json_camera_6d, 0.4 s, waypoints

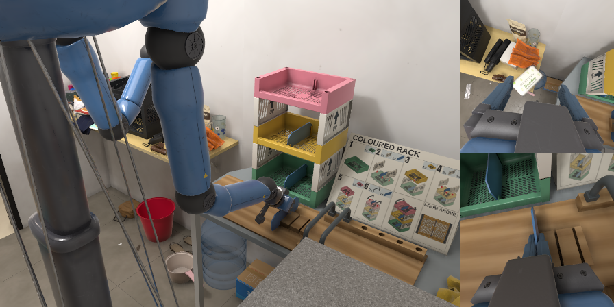R 206 198 1337, 44 40 81, 78 28 -56, 7. L -213 -266 1545, 35 44 83, 84 24 -48, 94. Base. Camera 1624, 0 -89 -45
{"right": {"position": [0.206, 0.198, 1.337], "rotation": [0.449, -0.874, 0.187, 0.778, 0.279, -0.563], "gripper": 0.007}, "left": {"position": [-0.213, -0.266, 1.545], "rotation": [0.408, -0.866, 0.290, 0.844, 0.236, -0.482], "gripper": 0.094}, "base": [0.000, 0.000, 0.000]}

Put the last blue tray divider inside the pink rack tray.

{"right": {"position": [0.206, 0.134, 1.304], "rotation": [0.449, -0.873, 0.189, 0.779, 0.279, -0.562], "gripper": 0.000}, "left": {"position": [-0.213, -0.266, 1.546], "rotation": [0.408, -0.866, 0.290, 0.844, 0.236, -0.482], "gripper": 0.094}, "base": [0.000, 0.000, 0.000]}
